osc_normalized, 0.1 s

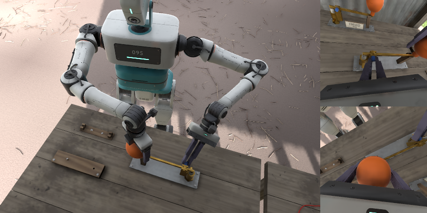R 502 60 138, 0 0 -100, 71 71 0, 99. L 512 266 99, 63 -37 -68, -17 -92 34, 13. Base. Camera 862 163 972, -58 -4 -81, -12 99 4

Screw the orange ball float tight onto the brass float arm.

[0.000, 0.002, -0.001, 0.001, 0.000, -0.329, -0.48, 0.000, 0.000, 0.000, 0.000, 0.000, 0.000, 1.00, 0.000, 0.000, 0.000]
